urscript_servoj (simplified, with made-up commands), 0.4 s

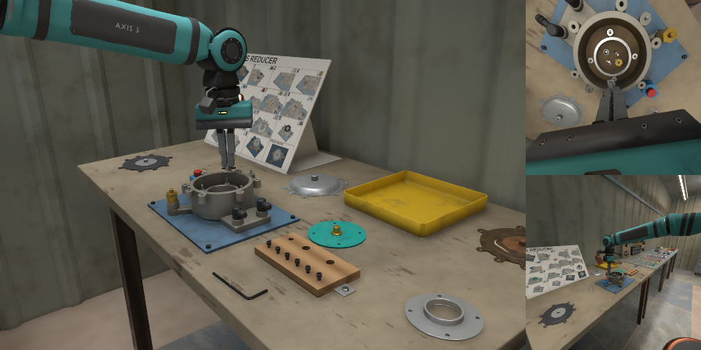R joints 6 11 95 0 75 -51, 741 -67 94, 0 0 -100, -71 71 0, 3. Base. Camera 194 -791 383, 62 70 -34, 74 -68 -5
servoj([0.0987, 0.1879, 1.6610, 0.0002, 1.3010, -0.8868])
rq_move(248)
set_base([0.000, 0.000, 0.0000])

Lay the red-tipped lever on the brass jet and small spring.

servoj([0.1479, 0.1326, 1.7398, -0.0050, 1.2841, -1.5431])
rq_move(245)
set_base([0.000, 0.000, -0.0001])
